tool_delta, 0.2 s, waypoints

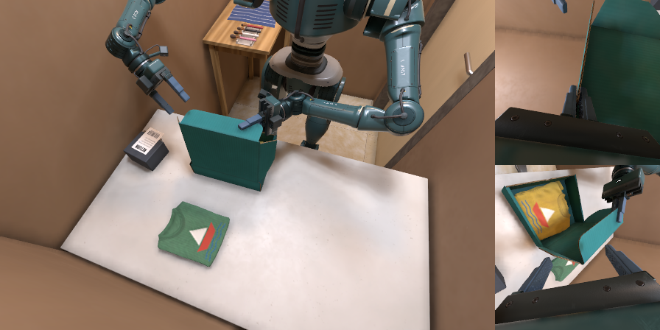R -239 523 515, 58 70 -42, 68 -70 -22, 100. L -37 546 433, -81 -13 -57, -4 99 -17, 7. Base. Camera 832, -4 87 49, 100 4 0

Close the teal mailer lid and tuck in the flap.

R500500500 L500504500508500507501 B500500500
